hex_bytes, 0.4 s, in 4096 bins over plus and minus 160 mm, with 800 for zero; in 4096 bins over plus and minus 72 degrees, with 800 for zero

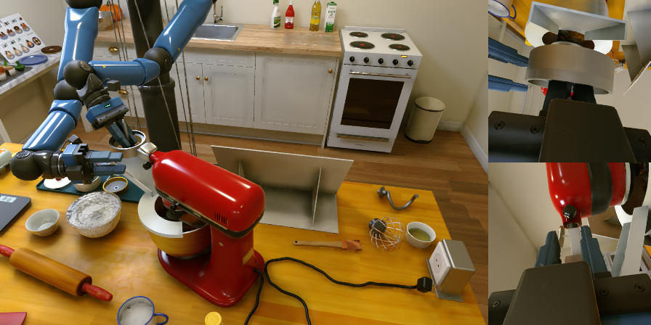R -317 522 694, 100 2 7, -2 100 1, 29. L -314 516 782, 57 71 -41, 58 0 82, 13. Base. Camera 837, 0 60 80, 100 -1 0

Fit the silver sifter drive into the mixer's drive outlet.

800800800800800800B1E7CC8008307FF7FC7FFFFF800800800
